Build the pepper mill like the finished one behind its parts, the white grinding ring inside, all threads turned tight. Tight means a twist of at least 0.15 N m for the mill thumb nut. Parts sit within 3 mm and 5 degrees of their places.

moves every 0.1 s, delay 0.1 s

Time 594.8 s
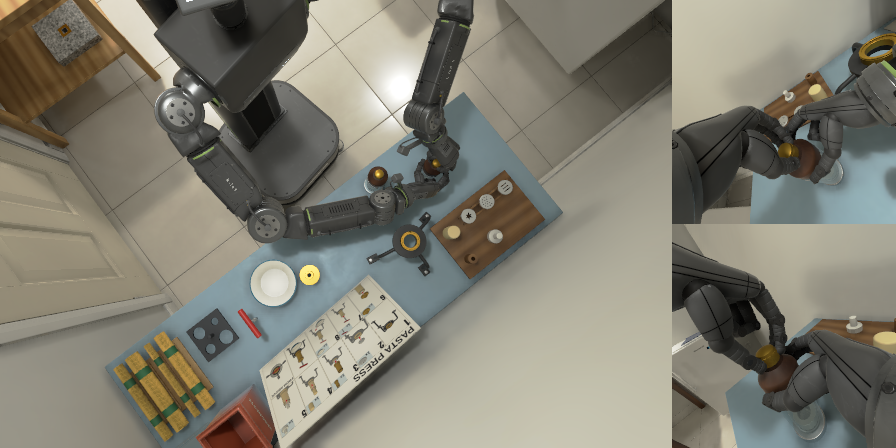C584 R572782319531542585594500466046t514510604i521568606m506570605r492537547l481535542e464753279 L572772319499600501424499565016t514475605i520447605m506446605r492467553l482466548e565697403

L499499501498561500500t500480493i498508497r500500498l500500498
Rt501539488m499480495 L500499500498559500500t500481493m500511495r500500498l500500498
Rt501535490i498483497m499483496 L500499499498557500500t500482494i499507498m500511496r500500498
Rt500530493i498486498m500486497 L500499499497560501500r500500498l500499498
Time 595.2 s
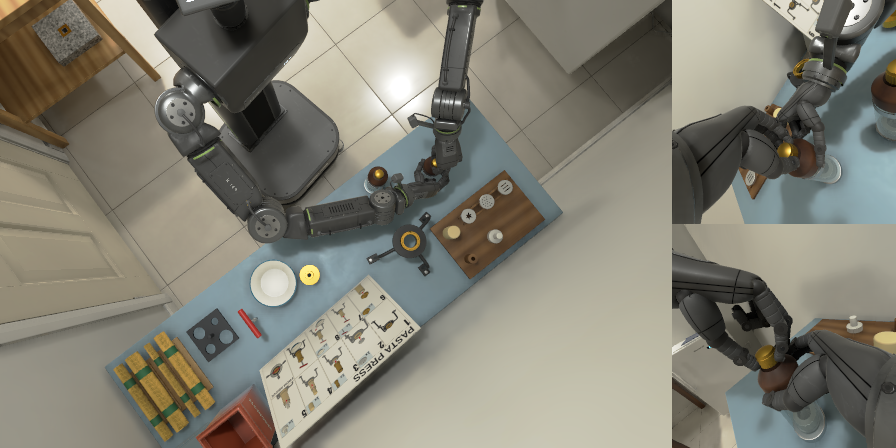C584 R572782319531542585594500466046t514510605i521568605m506569605r492537547l481535542e464754279 L572772319500600503482497598016t514475604i520447605m505446605r492467551l482466546e566701411

Rt499524495i498489498m500489498 L500499500498564502500t500481493i499508498r500499498e503539485
Rt498520497i498491499m500491499 L499499500498569502500
Rt498517497i498492499m499491499 L498499500498571503500t498482494i499507498l500499499
Rt498519497i498491499m499489498 L497498499498561503500t498484495m500510496r499499499
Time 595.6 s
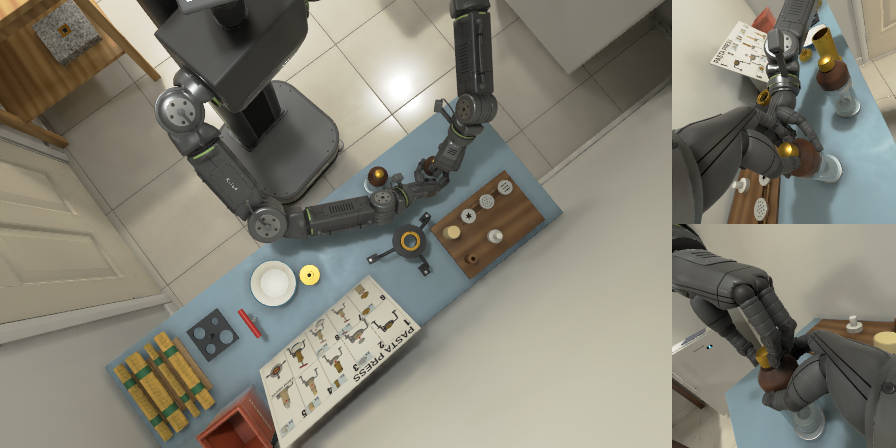C584 R572782319531542585594500466047t514510605i521569605m506570605r492537547l481535542e464754279 L572772320502600503546497589016t515475604i520446605m505446605r492466548l482466544e568712408

Rt499525495i498488498m499486497 L497498500498541503500
Rt500534491i498483497m499482496 Lt498485495i499506498
Rt501541486i498480496m499479494 Lt498485495i499505498m499509496r500499499
Rt501542486i498480496 Lt498486496i499504499m499508497
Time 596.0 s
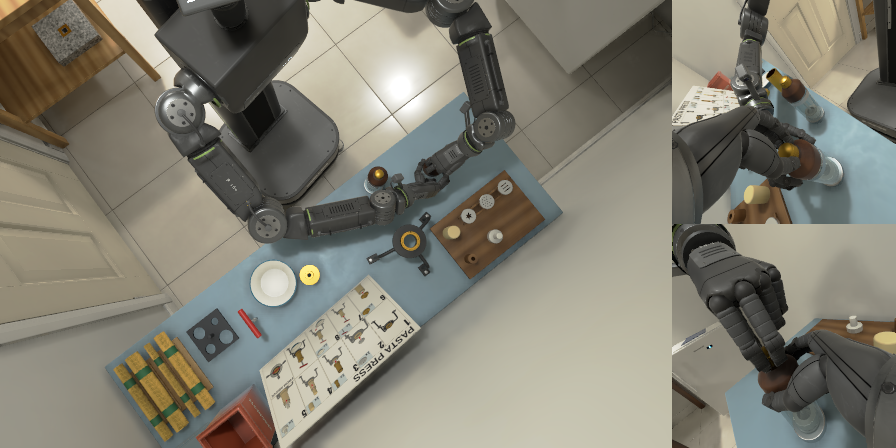C584 R572782319531542585594500466046t514509604i520568605m506569605r492537547l481535542e464754279 L572772320500600500584500554016t514475605i520447605m506446605r491465548l482465543e566718398

Rt501541487
Rt501538488i498482497m499481495 Lt499484495m500509497
Rt500532492i498485498m500485497 L498499499500499500500t499492498i500502499m500504498
Rt499526494i499488498m500488498 L498499499500497500500t500499500i500500499m500500499e500497499
Rt498522496i499490499m500490499 L498499500500490500500t500501500i500499500m500499500e502496505
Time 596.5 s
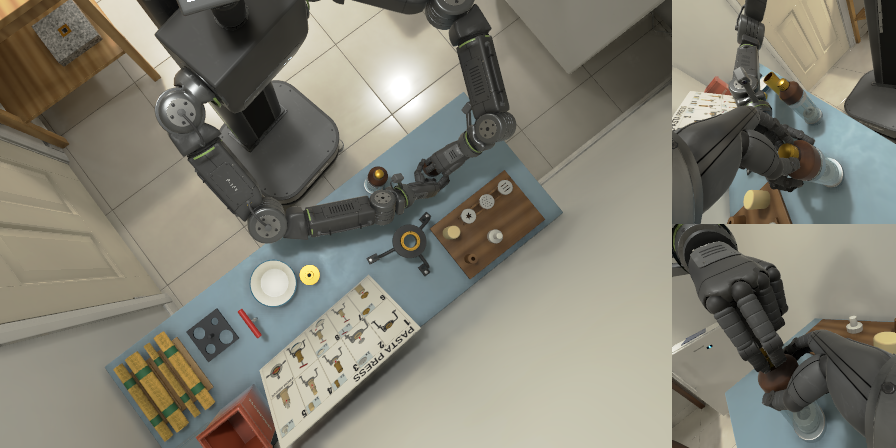C584 R572782319531542585594500466046t514510605i520568605m505569605r492537547l481535542e464754279 L572772320500600500586500552017t513476605i520447605m505446605r491464547l482465543e566718397

Rt498519497i499491499m499491499 L499499500500480500500t500501500i500498500m500498500
Rt498518497i499492499 L499500500500466500500t500501499i500497500m500497500
Rt498521496i499491499m499489498 L500500500500451499500t500501499i500497500m500497500e504486537
Rt499528494i498487498m500486497 L500500500500441499500t500504499i500496500m500496500r500501503l500501502
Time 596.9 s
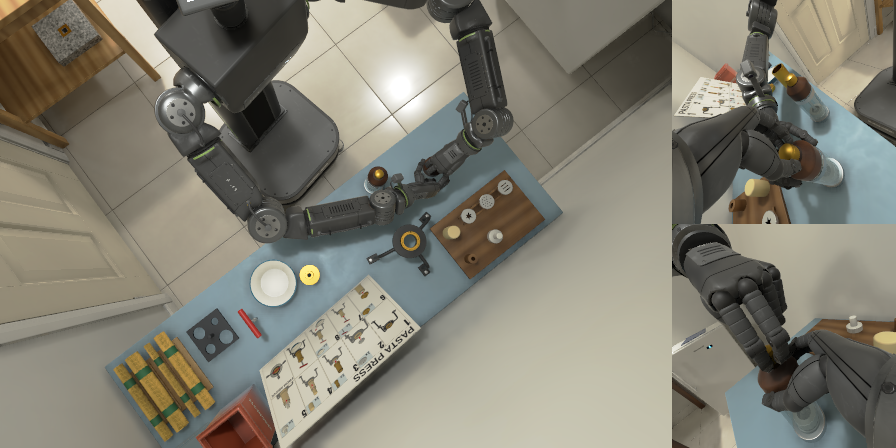C584 R572782319531542585594500466047t514509604i521568605m505570605r492537547l481535542e464753280 L572772319500600500575500566022t513479605i520445604m505444605r491464547l482465543e567716401

Rt500536490i498482497m499481496 L499499500499437500500t499503500i500496501e500466528
Rt501540487i498480496m499479494 L498498500498437501500r500502504l501502504
L497498500498441501500r500501504l500500503e494457505
Rt500537489i498482497m500481495 L497498500498444501500t500499500l501501504e496476500
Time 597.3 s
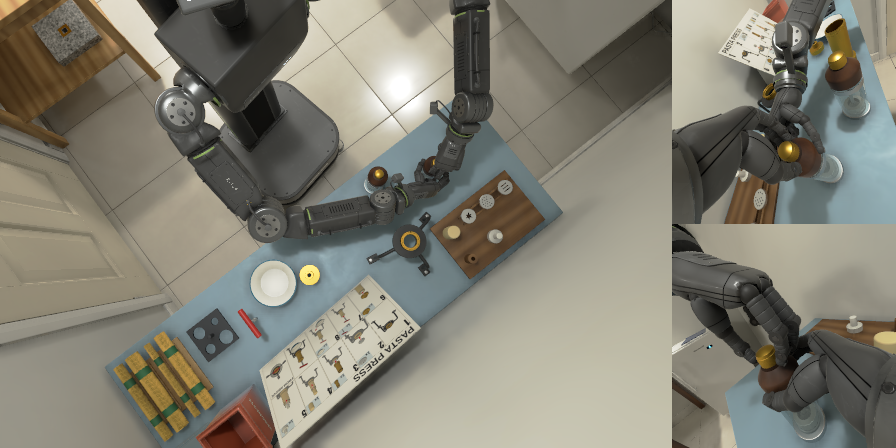C584 R572782319531542585594500466046t514510604i521568605m505569605r492537547l481535542e464753280 L573772319501600502519497598029t513482604i520441605m505440605r492466550l482466545e567707411

Rt500534490i498484497m500483496 L497498499498442500500t500499500r500500503
Rt499530493i498486498m499485497 L499498498498438499500
Rt498525495i498488499m499488498 L501497497498434498500r500500502l500500501
Rt498521496i498490499m499490498 L502497498497431498500l500500501
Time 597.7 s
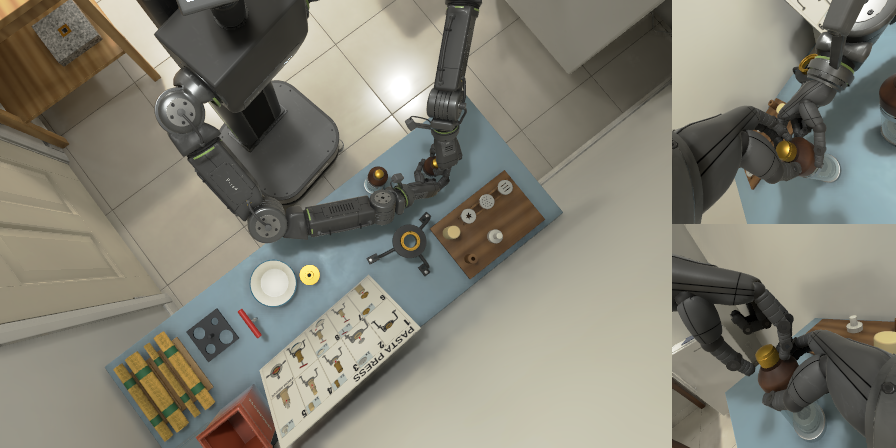C584 R572782319531542585594500466046t514510604i521568605m506569605r492537547l481535542e464754280 L572772320499600503458497591029t513482605i520440605m505440605r492466554l482467549e566700410

Rt498519497i498491499m500490499 L502497498498430498500e493497454
Rm500489498 L501498499499432498500e485484443
Rt499524495i499488498m500487497 L500498500500447498500e484481450
R498502500t500532492i499485497m499483496
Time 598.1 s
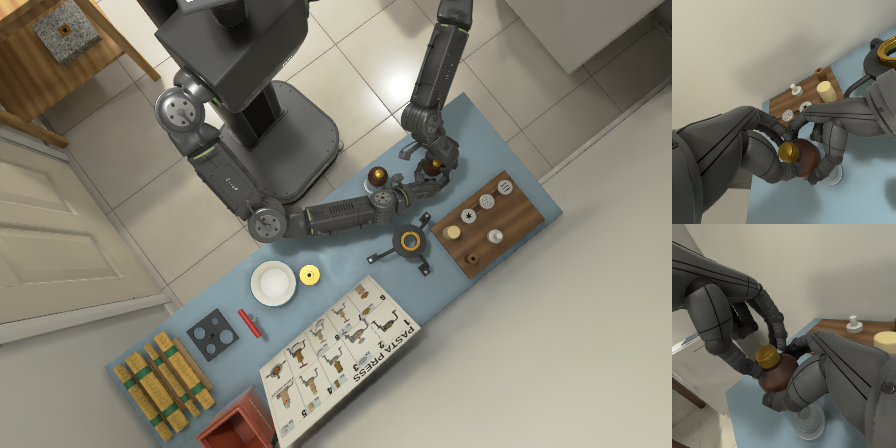C584 R572782319531542585594500466047t514509604i520568605m506570605r492537547l481535542e464754279 L572772319498600500408498539029t513481605i520440605m505440605r492466555l482467550e565699398

Rt500538489i498482497m499481495
Rt501538488i498481497m499480495 L500499501500494499500
Ri498482497
Rt500535490i498483497m499482496
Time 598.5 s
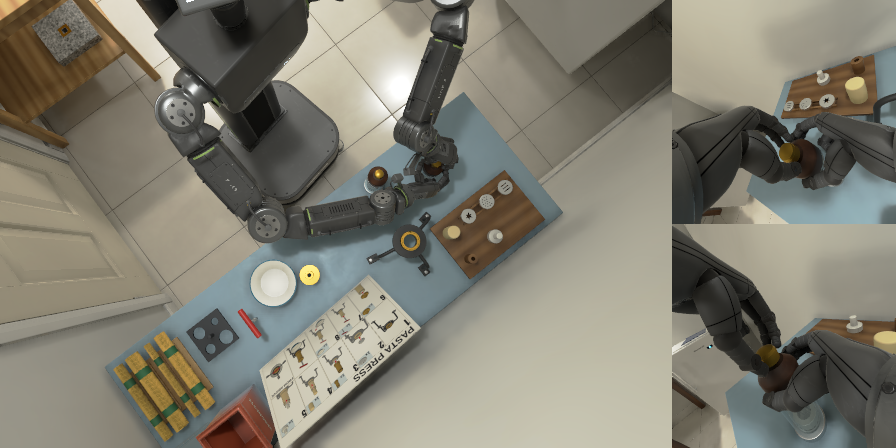C584 R572782319531542585594500466046t514510604i521568605m506569605r492537547l481535542e464754280 L572772319500600500401500512029t513481605i520440605m505440605r492466555l482467550e562696390

Rt499532492i498484498m499484497
Rt499527494i498487498m499487498 Lt500498500i500502500m500502500
Rt498522496i498490499m499489498 Lt500495500i500505500m500505500
Rt498519497i498491499m500490499 L499499499500502500500t500495500i500505500
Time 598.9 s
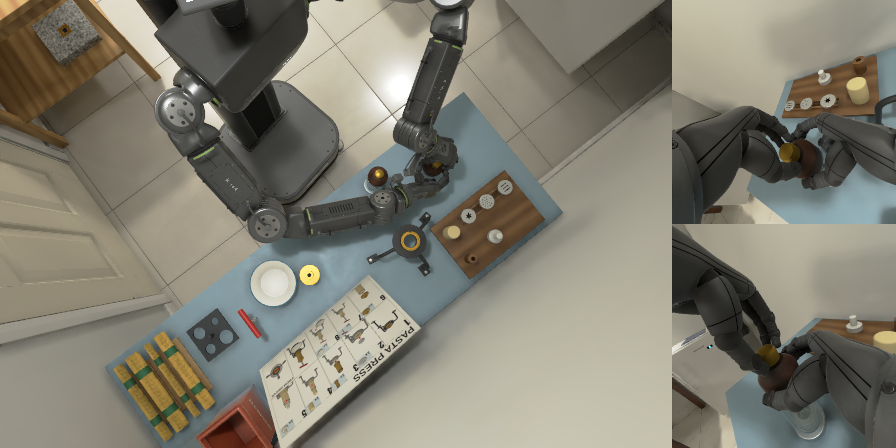C584 R572782319531542585594500466046t514510604i521568605m506570605r492537547l481535542e464754280 L572772319500600500401500511027t513481605i520441605m505441605r492466555l482467550e562696390

Rm500489498 L499499499500503500500t500495500i500505500m500505500
Rt498521496i498490499m500488498 L499499499500505500500t500498500i500501500m500501500
Rt499528494i498486498m499485497 L499500500500510500500t501492498i499503499m500503499r500500499l500500499
Rt500536490i498482497m499481495 L499500500500517500500t501486496i499505498m500505498r500500497l500500498
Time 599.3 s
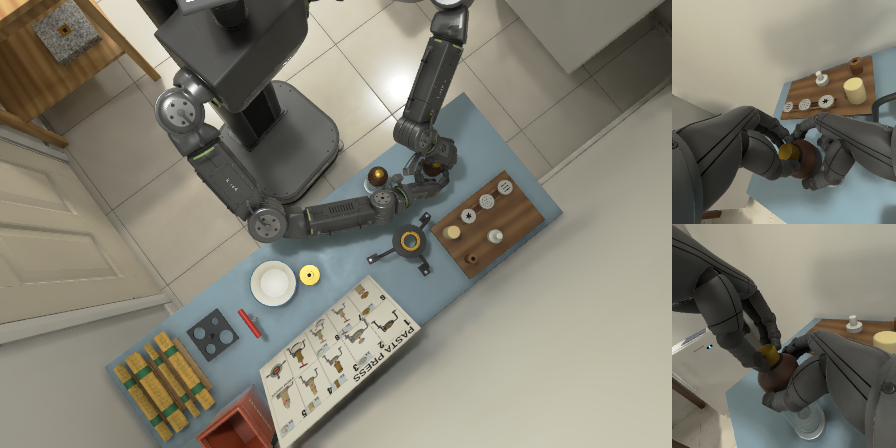C584 R572782319531542585594500466047t514510604i521568605m506570605r492537547l481535542e464754280 L572772319500600500401500515020t513478605i520446605m505445605r492466555l482467550e562696390

Rt501539487i498480496m499479494 L499500500500531500500t501484495i499507498m500506497l501500498e506498524
L499500500500545500500t501483495i499508498m500509497l501500498
Rt501537489m499480495 L499499500500558500500t501481494i499509498m499509497r500500498l501500498e511510545
Rt500534491i498483497m499481496 L499499501500565500500t501479493i499510497m499510496r500500498
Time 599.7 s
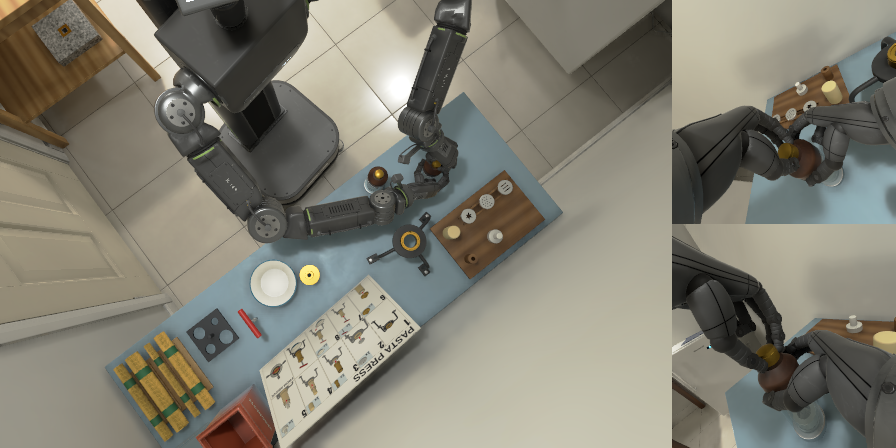C584 R572782319531542585594500466046t514511604i521568605m506570605r492537547l481535542e464754280 L572772319500600500412500548016t513476604i520447605m506446605r492466552l483467548e563696396

Rt499530493i498485498m499484497 L499500501499566501500t501478492r500500498l500500498e508516540
Rt499525495i498488498m499487498 L499500501499564501500t501480493i498509497r500500498l500500498
Rt498519497i498491499m499490499 L499499500498562500500t501481493i498508497r500500498
Rt498517497i498492499m499491499 L500499500498559500500t501483494r500499498l500500498
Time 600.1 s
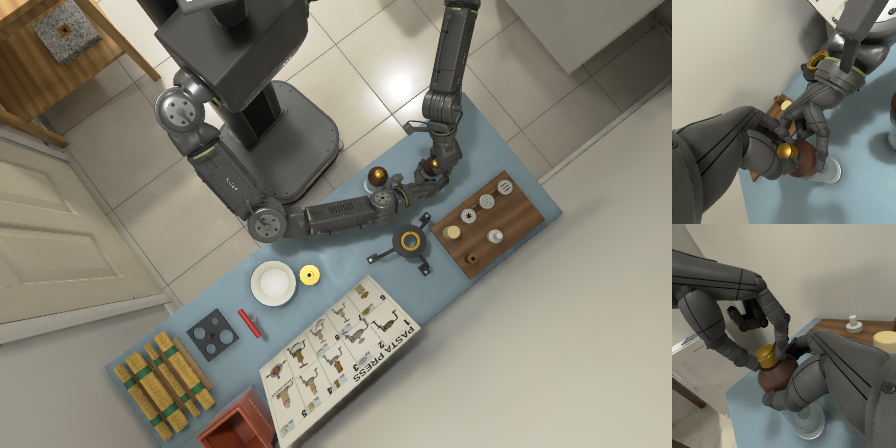C584 R572782319531542585594500466046t514510605i521568605m506570605r492537547l481535542e464754280 L572772319499600503464497593015t513475604i520448605m505446605r492467550l482467545e566699409

Rt498518497m499490498 L500499499497558500500
Rt499524495i498489498m499487497 L500499499498561501500
Rt500534491i498483497m499482495 L499499500498566502500t501480493i499509497r500499499l500499499e502539478
Rt501540487i498479496m499478494 L499499500498570502500
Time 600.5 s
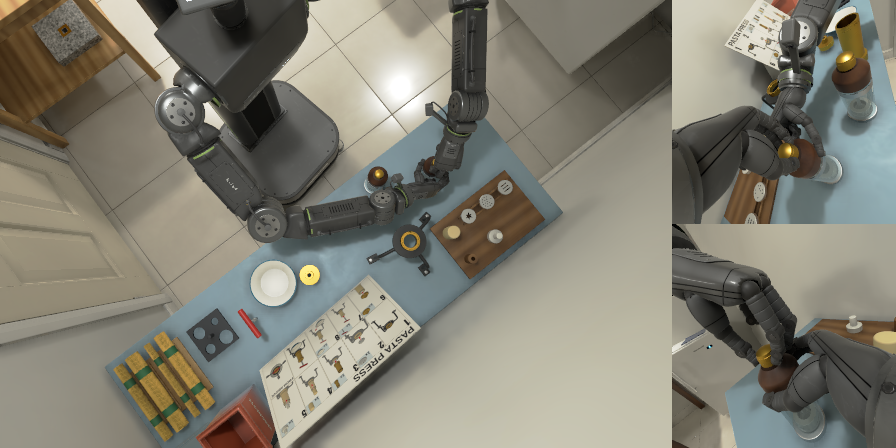C584 R572782319531542585594500466046t514510604i520568605m505570605r492537547l481535542e464754280 L572772319502600503527497596016t514475604i520447605m505446605r492466548l482467544e567708411

Rt501541486 L498499500498570503500
Rt501540487 L497498500498553503500
Rt500536489i498481497m500480495 L496498500498532503500t499480493i498510497r499499499l500499500
Rt499531492i498484498m501484497 L497499500499515502500
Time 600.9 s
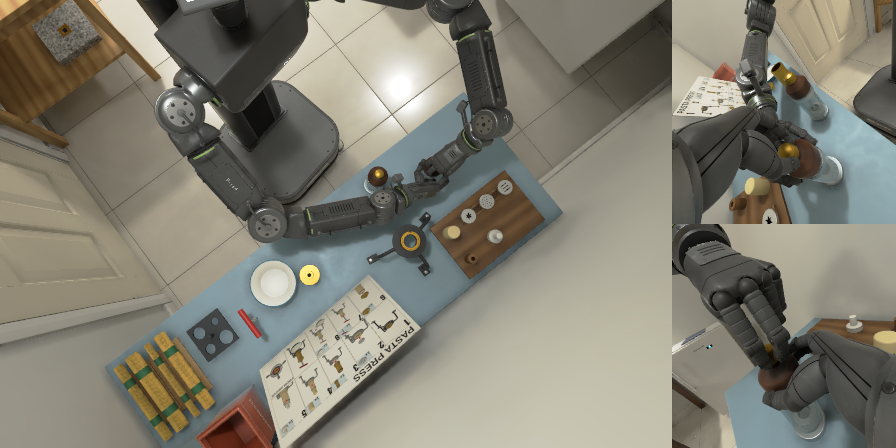C584 R572783319531542585594500466045t514511604i521568605m504569605r492537547l481535542e464754280 L572772319501600500581499559016t514475604i521447605m505446605r492465548l482466543e567717400

Rt498526494i498487498m501488497
Rt497520496i498490499m501490498 Lt499481493i498508497m500509497
Rt497517497i498491499m501491498
Rt497516498i498492499m501492499 Lt499483494m500508497
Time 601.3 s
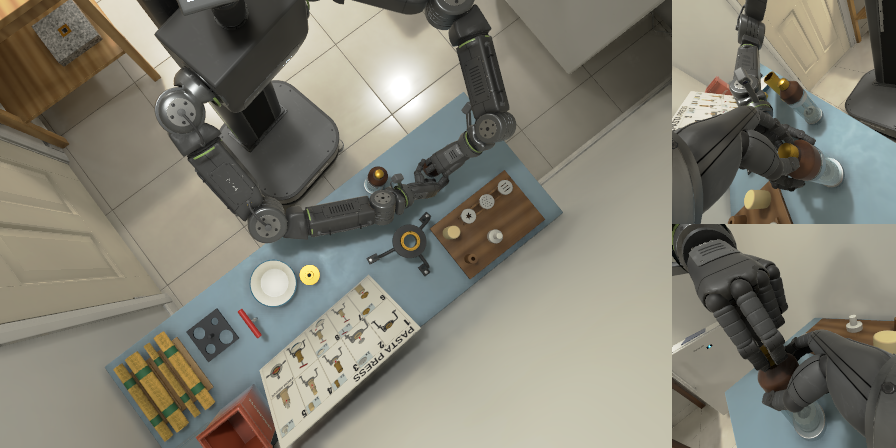C584 R572783319531542585594500466046t514510604i521568605m505569606r492537547l481535542e463754280 L572772319500600500586500552016t513475604i520448605m505446605r491464547l482465543e566718397

Rt497519497i498490499m501490498 Li499507498
Rt498527494i498487498m500486497 L498499500t499487496i499506498m500507497
Rt499534490i498483497m500483495 L498499500500498500500t500495499i500502499m500503499
Rt500538489i498481497m500481495 L498499500500495500500t500501500i500499500m500499500e501496501
Rm500481495 L499499500500486500500
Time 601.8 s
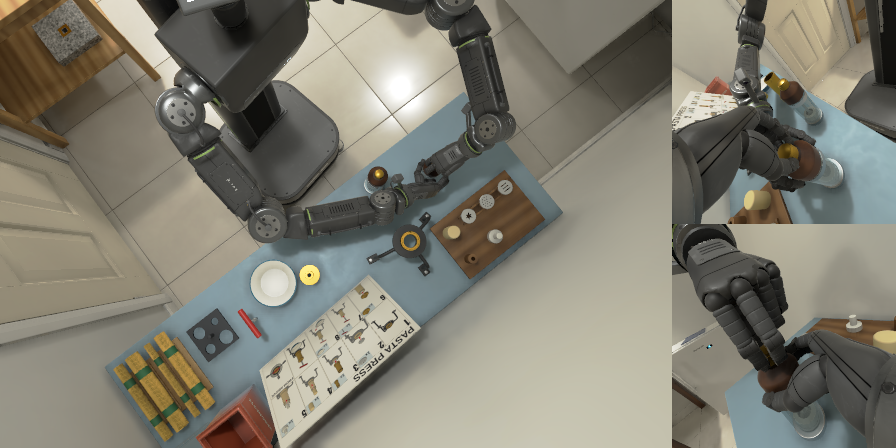C584 R572783319531542585594500466045t514510604i521568605m505569605r492537547l481535542e464754280 L572772319500600500586500552017t512476604i520448605m505446605r491464547l482465543e566718397

Rt499536490 L499499500500475500500t500501500i500498500m500498500
Rt499532491i497484497m500485496 L499500500500460499500t500501500i500497500m500497500
Rt498527494i497487498m501487497 L499500500500448500500t500504500i500495500m500495500r500500501l500500501e504484535
Rt497523495i498489498m501490498 L499499500500439500500i500495500r500500503l501502502
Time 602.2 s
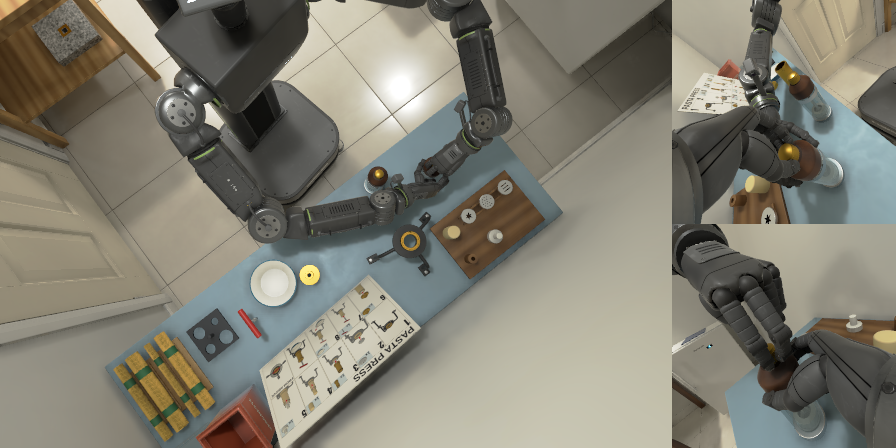C584 R572783319530542585594501466045t514510604i521568605m505569605r492537547l481535542e464754279 L572772319500600500571499570021t512479605i520445605m505444605r491464547l482465543e567716402

Rt497520497i498490499m501491499 L498499500499436500500t500502500r500501503l500501502
Rt497519497i499490499 L498498500498437500500r500502505l501501505
Rm501489498 L497498500498441501500m501500500r500501503e496468504
Rt497523495i498488498m500487497 L497498499498441501500r500500503l500500503e498486499
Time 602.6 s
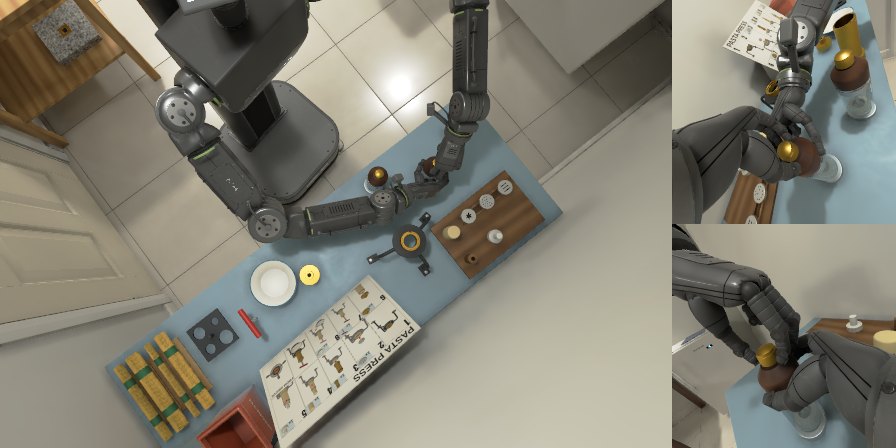C584 R572783319530542585594500466046t514510604i521569605m505570606r492537547l481535542e463754279 L573773319502600502512497599029t512482605i520441605m505440605r491465551l482466546e567706411

Rt499530493i498484498m500484496 L498498499498439500500r500500502
Rt500535490i497482497m500481495 L500497498497435499500l500500501
Rt500537489i497481497 L501497497497433498500r500500502e498501469
L501497497498432498500e494495456
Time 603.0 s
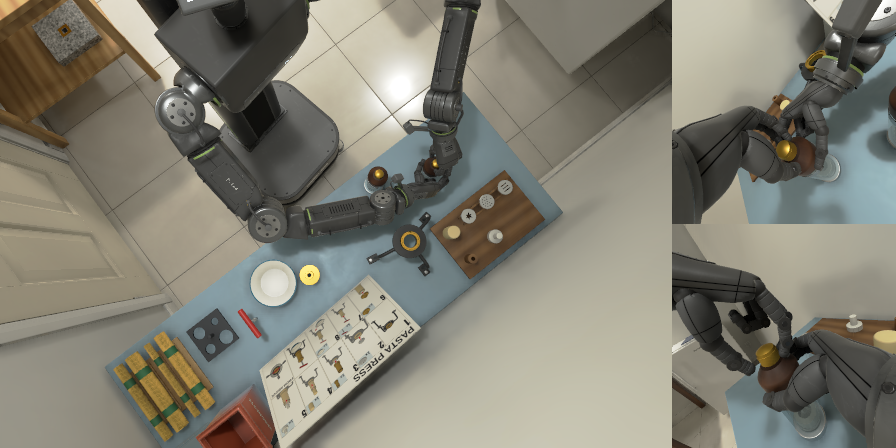C584 R572783319530542585594501466045t514510604i521568605m505569605r492537547l481535542e464754280 L572773320499600503450497587029t512481605i520440605m506439605r491466554l482467549e567702410

Rt499534490i498482497m500482495 L501497498499432498500r500500501e488484446
Rt499531492i498484497m500484496 L500498499500443498500e485479449
Rt498527494i498486498m500487497 L500498500500462498500
Rt498524495i498488498m500488497 L500498501
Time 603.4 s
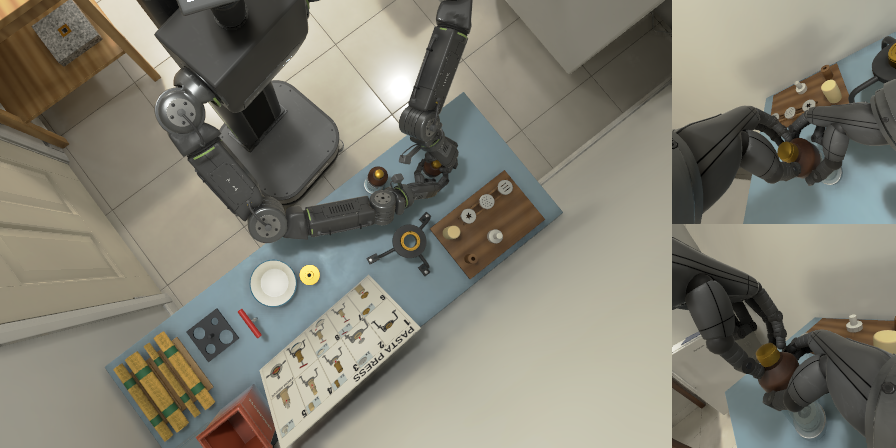C584 R572783319530542585594501466045t514511604i521568605m505569605r492537547l481535542e464754280 L572772319498600500406498533029t512481605i520440605m506440605r491466555l482467549e564699396

R499501501t497521496i498490499m501490498
Rt497519497
hold
Rt498523495i498488498m500488497
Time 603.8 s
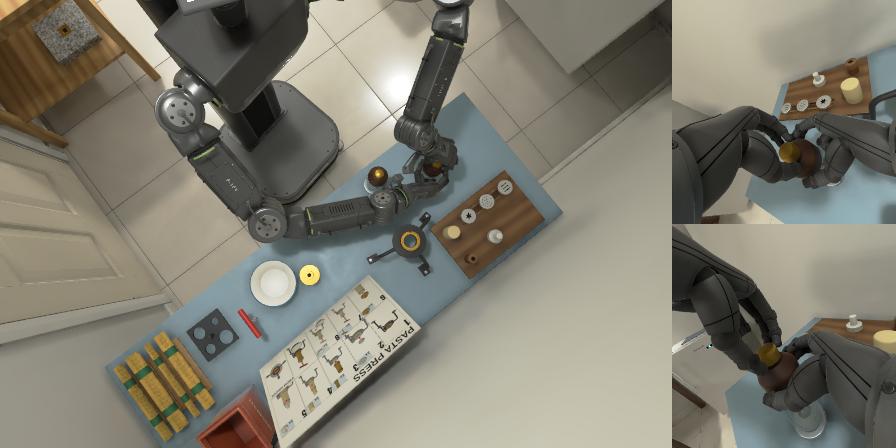C584 R572783319530542585594500466046t514510604i521569605m505569605r492537547l481535542e464754280 L572772319500600500401500517029t512481605i520440605m506440605r491466555l482467549e563697392

Rt499530493i498485498m500485497 Lt500494500i500504500m500505500l501501501
Rt499535491i498482497m500482496 L499499500500501500500
Rt500537489i498481496m500481495 L500499499500503500500i500504500m500505500
Rt500536489m500482495 L500499499500505500500t501500500i500504500m500504500
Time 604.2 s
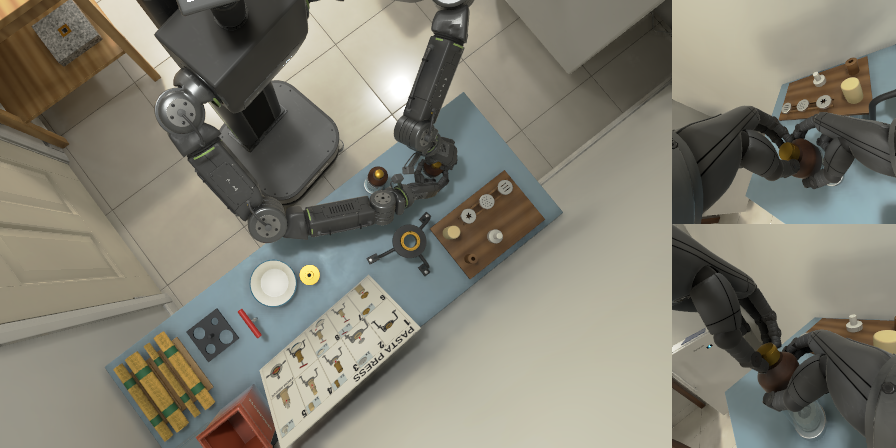C584 R572783319530542585594501466045t514511605i521568605m506569605r492537547l481535542e464754280 L572772319500600500401500517021t512478605i520444605m506444605r491466555l482467550e562697391

Rt499533490i498483497m500483495 L500499500500509499500t501495499i500501500m500502499l500500499
Rt499530492i498484497m500485496 L499500500500515499500t502485496i499504499m499505498r500500498l500500498
Rt498526494i498487498m500487497 L499500500500526500500t502477492i499507497m499508496e504498518
Rt498523496i498488499m500489498 L499499500500541500500t501477492i499508497m499509496r500500498l501500498
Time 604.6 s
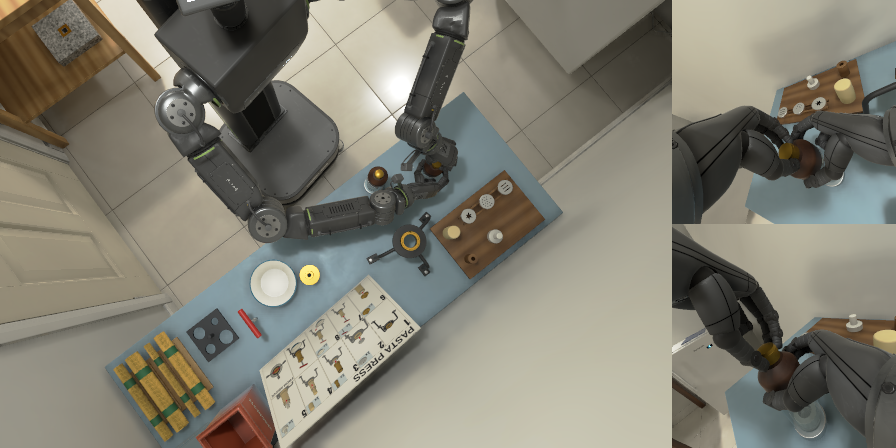C584 R572783319530542585594501466045t514511604i521568605m506569605r492537547l481535542e464754280 L572772319500600500404500528018t513476605i520446605m505446605r491466554l482467549e563697393

Rt497519496i498490499m500490498 L499499500500553500500t501478492i499509497m500510496r500500498l501500498
Rt497518497i498490499m500491498 L499499501500561500500r500500498e509511542
Rt497517497m500490498 L499499501499564500500r500500498l500500498
Rt498523495i499487498m500487497 L499499501499564501500r500500498l500500498e506517531
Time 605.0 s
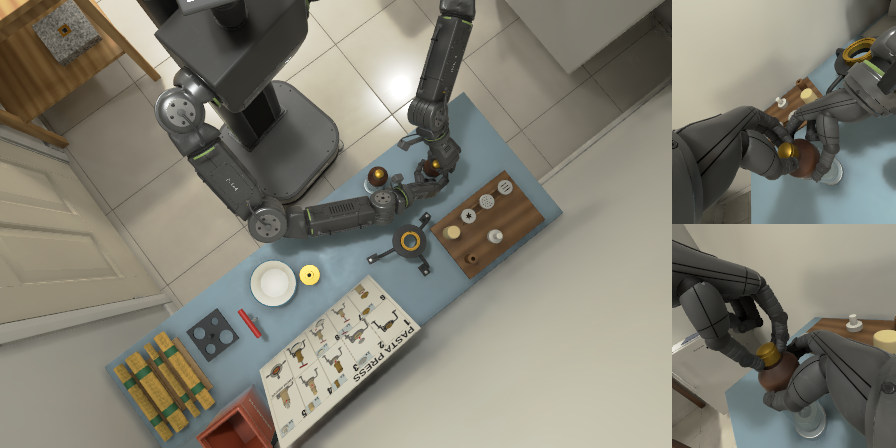C584 R572783319530542585594501466045t513511604i520569605m505569606r492537547l481535542e464754280 L572772319499600502433498574016t513475604i520447604m505446605r492466552l483467547e565697403

Rt499530493i499484498m500485496 L499499500498562500500
Rt499532492i498483498m500484496 L499499500497560500500t500479492r500500498l500499498
L500499499497559500500
Rt499531492i498484497m500485496 L500499499498561501500m500511496r500499498e504538491
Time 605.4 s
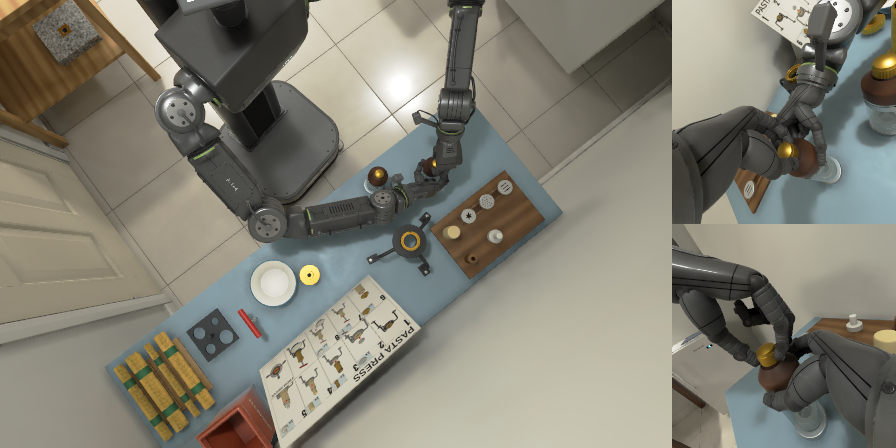C584 R572783319531542585594501466044t514511604i520568605m505568605r492537547l481535542e464754280 L572772319500600502494498600016t513475604i520447604m505446605r492466550l482467545e567703411

Rt499529493i499485497m500486496 L499498500498564501500
Rt498527494i499486498m500487497 L498498500498566502500
Rt498525494i499487498m500488497 L497498500498564503500r500499499l500499499e495524458
Rt498523495i498488498 L497498500498547503500
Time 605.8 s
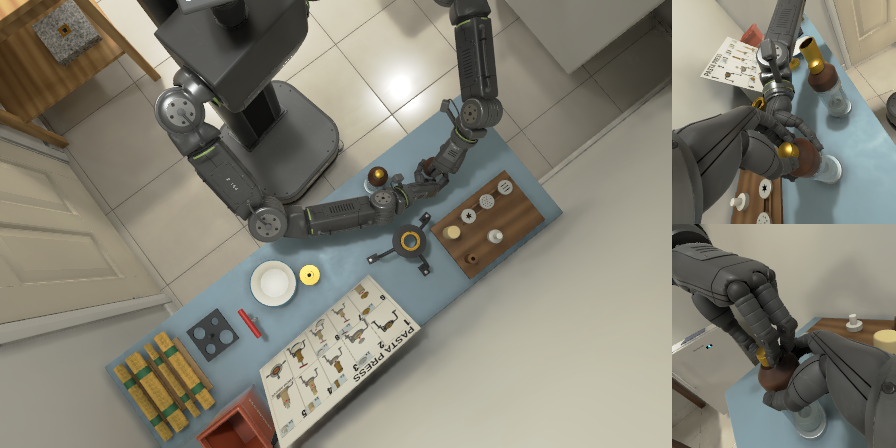C584 R572783319530542585594501466044t514511604i520568605m505568605r492537547l481535542e464754280 L573772319502600502558498582016t513475604i520447604m506445605r492465548l482466544e568714407

Rt498522496i498488499m500489498 L497498500498528502500
Rt497522496i498489499m501490498
Ri499489499 Lr500499499
hold
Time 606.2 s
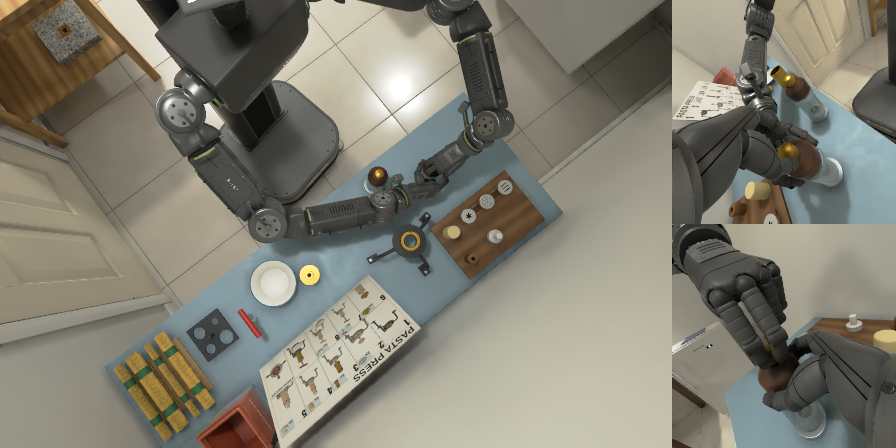C584 R572783319530542585594501466045t514510604i520568605m506568605r492537547l481535542e464754280 L572772319500600500581500559016t512475604i520447604m506445605r492465548l482465543e567717399

Rt497524495i499488498
Rt498526494m500488497 Lt500484495i499506499m499509497
Rt498527494i499487498 L498499500500498500500t500495499i500502500m500503499
L498499500500495500500t500501500i500499500m500499500
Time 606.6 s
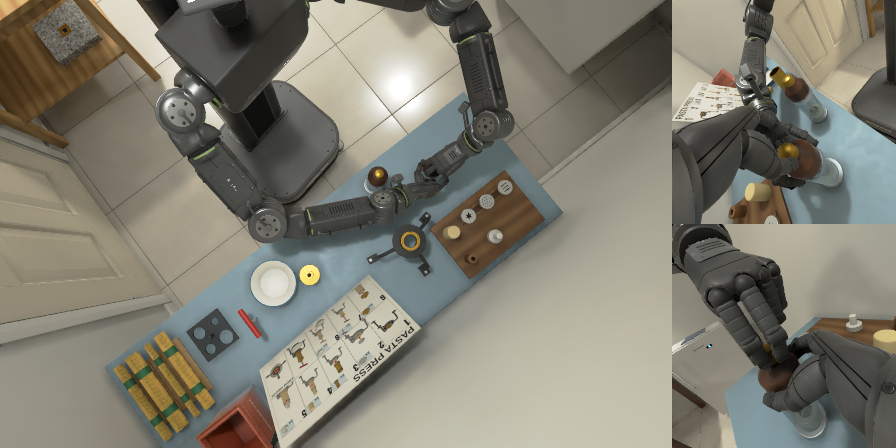C584 R572783319530542585594501466045t514510604i520568605m506568605r492537547l481535542e464754280 L572772319500600500581500559016t512475604i520447605m505445605r492464547l482465543e567717399

L499499500500485500500t500501500
L499500500500473500500t500501500i500498500m500498500
L499500500501458500500t500501500i500497500m500497500e503486528
Rt498525495 L499500500500447500500t501503500i500496500m500496500
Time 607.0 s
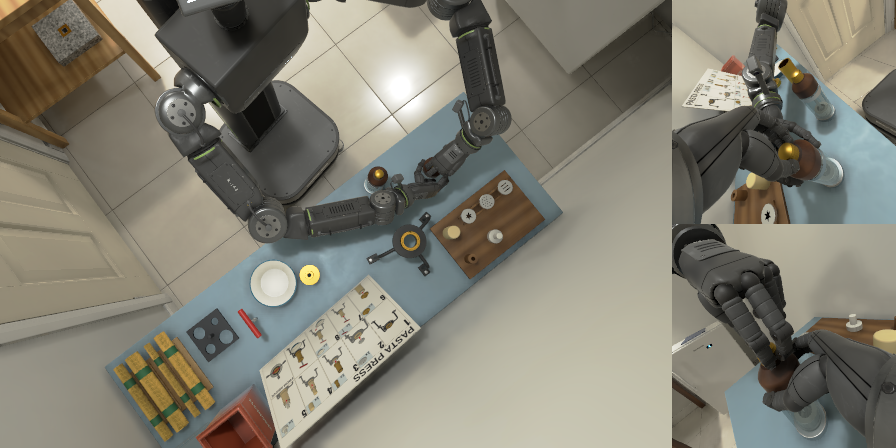C584 R572783319530542585594501466044t514511604i521568605m506568605r492537547l481535542e464754280 L572772319500600500569500573021t512478605i521445605m505443605r492464547l482465543e567717402

L499499500500441500500
L498498500499439500500r500500501
Rt498524495i498488498m500489497 L497498500498441500500t500502500l501502502
L497498500498443501500r500502505l500501504e497477502
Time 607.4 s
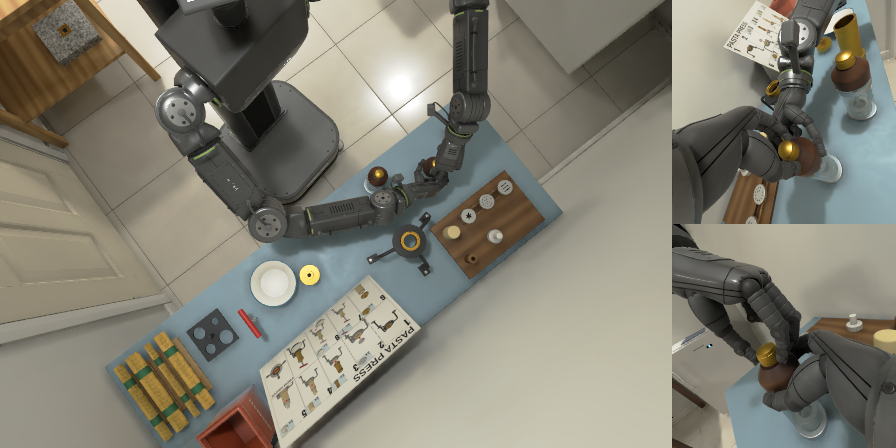C584 R572783319530542585594501466044t514510604i521568605m506568605r492537547l481535542e464754280 L573772319501600502513498599027t513480605i520442605m506440605r492464548l482465543e567708411

L497498499498443500500t500501500i500499501r500501503l500501503
L499498499498439500500r500501505l500500502
L501497498498435499500r500501504l500500501
R498500500 L501497498498433498500r500501503l500500501e497500465
